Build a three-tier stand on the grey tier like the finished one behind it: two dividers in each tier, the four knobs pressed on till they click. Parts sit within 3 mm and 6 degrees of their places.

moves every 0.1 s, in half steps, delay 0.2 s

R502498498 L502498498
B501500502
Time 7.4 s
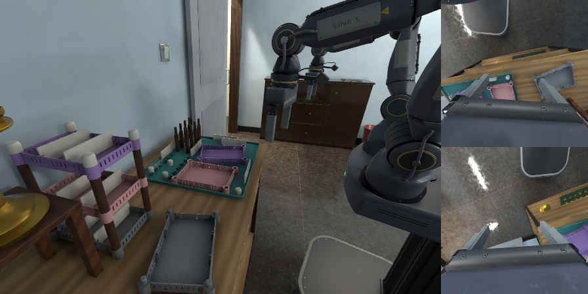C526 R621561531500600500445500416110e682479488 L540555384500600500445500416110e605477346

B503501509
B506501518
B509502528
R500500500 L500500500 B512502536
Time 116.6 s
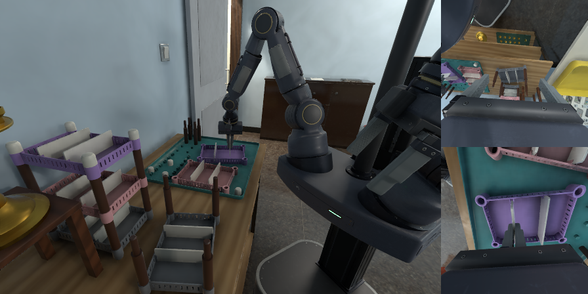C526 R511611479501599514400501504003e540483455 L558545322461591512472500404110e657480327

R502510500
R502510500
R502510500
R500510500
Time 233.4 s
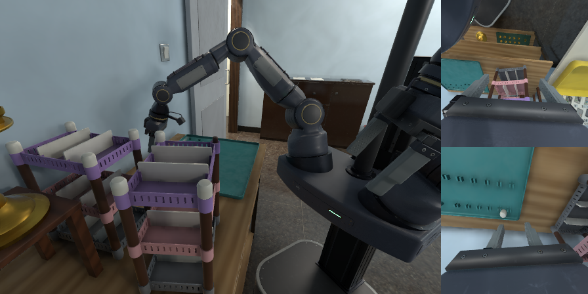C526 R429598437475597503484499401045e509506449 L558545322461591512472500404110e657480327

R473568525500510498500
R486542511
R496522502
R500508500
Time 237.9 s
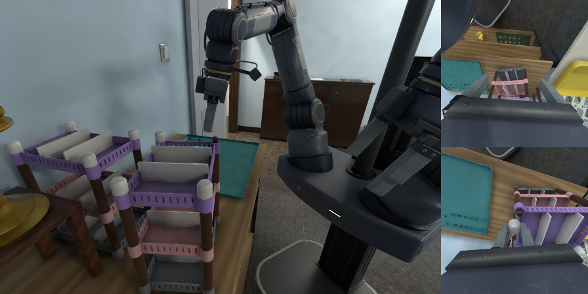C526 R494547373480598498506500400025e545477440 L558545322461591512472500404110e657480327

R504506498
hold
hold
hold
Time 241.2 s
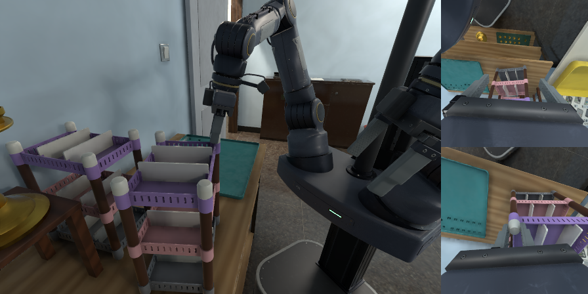C526 R495555372479598498506499400025e544478439 L558546322461591512472500404110e657480327

hold
hold
R502500502500500500514
hold
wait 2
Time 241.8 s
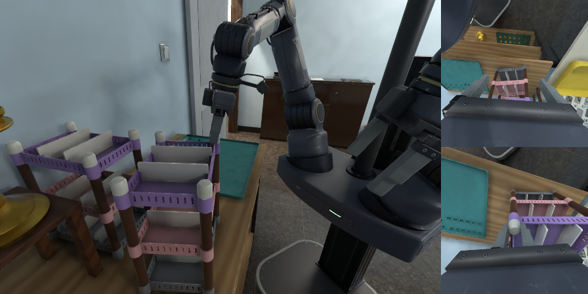C526 R495555372479598498506499400026e544478439 L558545322461591512472500404110e657480327

hold
hold
R502492500
R502474500
R506454504500500500531
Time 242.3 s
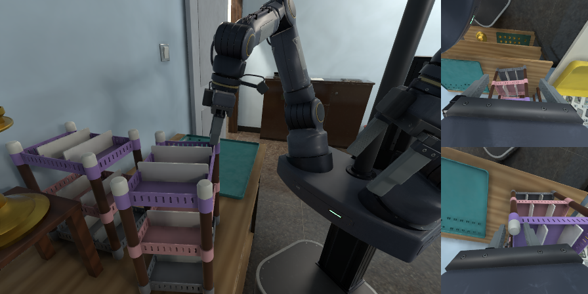C526 R495555372479598498506499400039e544478439 L558545322461591512472500404110e657480327

R523444513
R545444522
R580454536
R600470547
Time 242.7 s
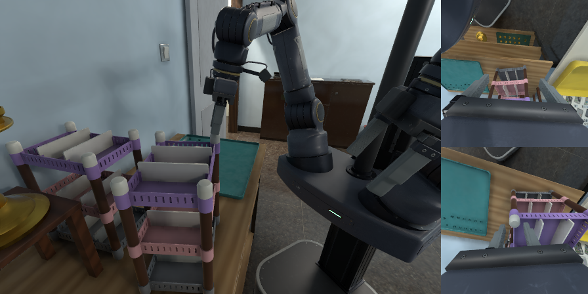C526 R498545373479598498506499400046e549476444 L558545321461591512472500404110e657480327

R588488544
R568504533502500498500
R539514518
R514514507
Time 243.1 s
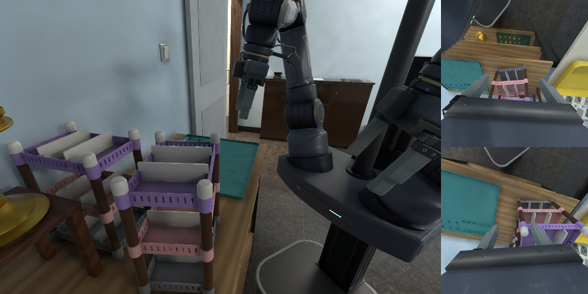C526 R517540382479598498506499400070e560476456 L558545322461591512472500404110e657480327

R504508502
hold
hold
hold
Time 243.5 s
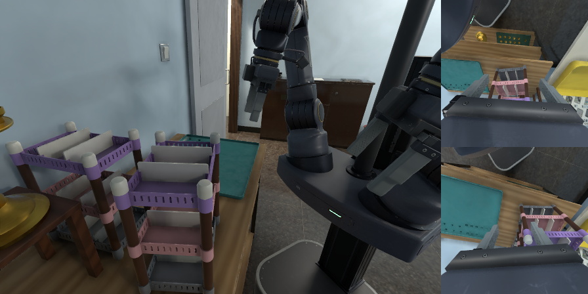C526 R520542384480598499506500400070e561476456 L558545322461591512472500404110e657480327

hold
hold
hold
hold
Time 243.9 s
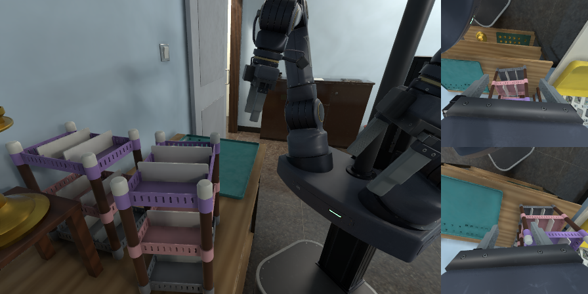C526 R520542384480598499506500400070e561476456 L558545322461591512472500404110e657480327

hold
hold
hold
hold
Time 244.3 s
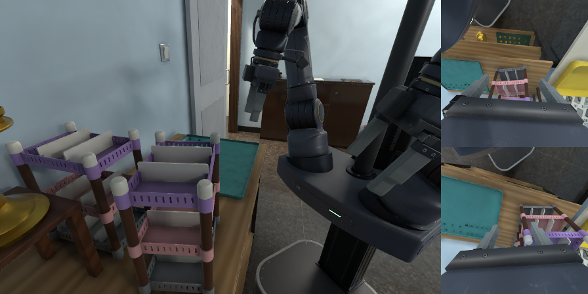C526 R520542384480598499506500400070e561476456 L558545322461591512472500404110e657480327

done
